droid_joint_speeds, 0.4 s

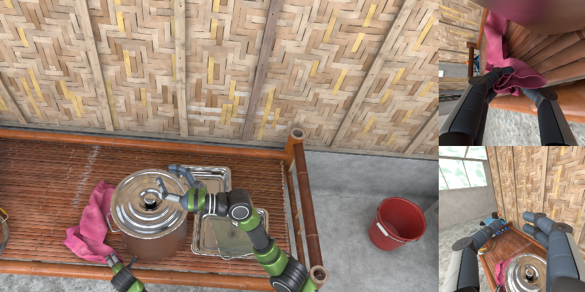R joints -59 109 36 41 -60 66, 450 495 773, 59 81 4, 81 -59 0, 35, tips 0 -27 146, 12 26 147, -12 26 146. L joints 64 27 101 18 -107 -8, 445 764 51, 70 57 -44, -20 -44 -88, 0, tips 0 5 144, 12 -6 147, -12 -8 149. Torso joints 89. Camera -176 384 1783, 60 -3 -80, 4 -100 7

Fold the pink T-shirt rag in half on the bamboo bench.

[0.00, 0.00, 0.00, 0.00, 0.00, 0.00, 0.72, 0.000, 0.000, 0.000, 0.000, 0.000, 0.000, 0.000, 0.000, 0.000, -0.01, 0.00, 0.00, -0.04, -0.01, -0.04, 1.00, 0.000, 0.000, 0.000, 0.000, 0.000, 0.000, 0.000, 0.000, 0.000, 0.000]
